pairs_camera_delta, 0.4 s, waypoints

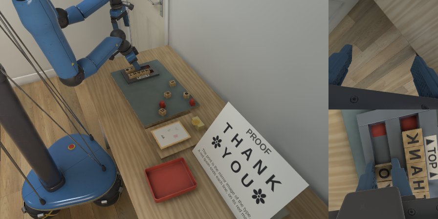R -154 -243 1339, 31 47 83, 44 70 -56, 27. L -252 -484 1436, 9 69 72, -44 67 -59, 94. Camera 817, 0 -72 -70

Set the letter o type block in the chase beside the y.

R: position x=-4 y=+4 z=+6 rotation rx=-5.6 ry=+1.9 rz=-1.9 grip=-27 | L: position x=+0 y=+0 z=+0
